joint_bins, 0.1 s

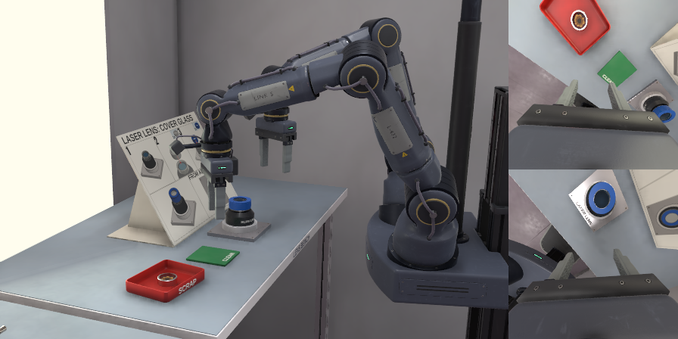R joints -50 28 -27 93 -6 70 161, 425 -50 171, 0 0 -100, 73 -68 0, 76. L joints -2 29 -2 78 -20 74 29, 524 265 144, 0 0 -100, 39 -92 0, 58. Torso joints 477. Base. Camera 288 1562 569, 11 -96 -25, -99 -12 1

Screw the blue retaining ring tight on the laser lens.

done
